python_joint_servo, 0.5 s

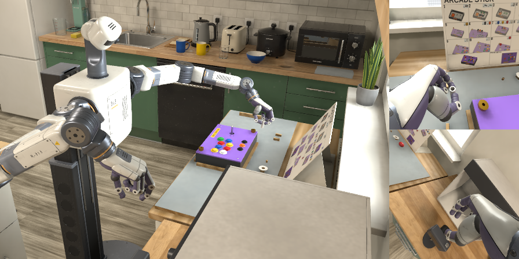R joints 98 95 -66 105 103 -84 -8, 421 -480 317, 0 0 -100, 94 35 0, 35, tips 15 22 124, 23 72 126, 6 72 125, -10 41 66, -21 39 60. L joints 70 70 -79 61 129 -47 -10, 627 500 94, 7 -57 -82, -99 -13 0, 2, tips 18 -34 106, 18 -58 108, 6 -44 68, -10 -42 60, -21 -40 54. Torso joints 701. Camera 796 -1181 897, -26 85 -45, 95 31 2
right.servo_j([1.709, 1.665, -1.158, 1.831, 1.802, -1.465, -0.135])
right.gripper.move(0.035)
right.move_thumb(0.015, 0.022, 0.124)
right.move_index(0.023, 0.072, 0.126)
right.move_middle(0.006, 0.072, 0.125)
right.move_ring(-0.010, 0.041, 0.066)
right.move_little(-0.021, 0.039, 0.060)
left.servo_j([1.228, 1.219, -1.375, 1.062, 2.247, -0.815, -0.173])
left.gripper.move(0.002)
left.move_thumb(0.018, -0.034, 0.106)
left.move_index(0.018, -0.058, 0.108)
left.move_middle(0.006, -0.044, 0.068)
left.move_ring(-0.010, -0.042, 0.060)
left.move_little(-0.021, -0.040, 0.054)
torso.move(0.701)

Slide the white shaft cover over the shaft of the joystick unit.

right.move_thumb(0.016, 0.021, 0.125)
right.move_index(0.024, 0.073, 0.126)
right.move_ring(-0.010, 0.041, 0.065)
left.servo_j([1.246, 1.530, -1.385, 1.686, 2.033, -0.688, 0.186])
left.gripper.move(0.000)
left.move_thumb(0.018, -0.037, 0.105)
left.move_index(0.019, -0.052, 0.105)
left.move_middle(0.006, -0.044, 0.067)
left.move_ring(-0.010, -0.042, 0.059)
left.move_little(-0.020, -0.040, 0.054)
